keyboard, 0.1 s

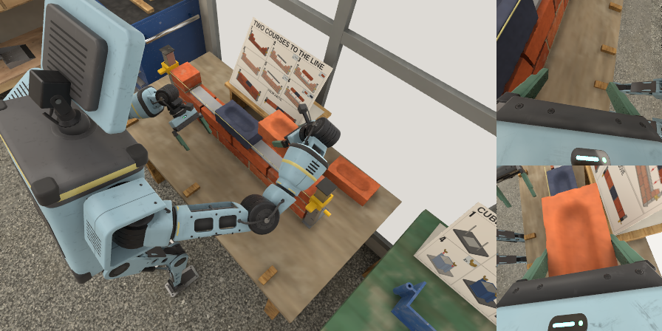R 136 861 651, -42 75 51, 78 0 63, 102. L -211 984 729, 51 71 -49, -70 0 -72, 110. Base. Camera 1191, 0 85 52, 100 0 0

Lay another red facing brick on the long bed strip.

R> a6 f6 w4 q1 x13
